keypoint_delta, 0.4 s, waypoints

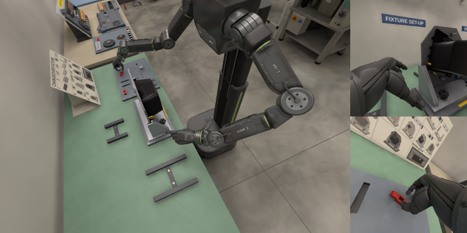R -500 767 994, 0 100 0, -100 0 5, 10, tips 13 24 103, 14 56 104, 6 36 62, -8 34 55, -18 33 49. L -72 668 380, -55 62 56, 83 45 32, 61, tips 13 11 103, 13 -89 104, 6 -37 63, -9 -34 55, -18 -33 50. Base. Camera 1701, -9 82 57, 99 11 0

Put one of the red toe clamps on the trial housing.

R500504500512500500488500501t500491501i499508501m500500501r500500500l500499501 L500500500t500499500i500500500m500500500r500500500l500500500 B500500500
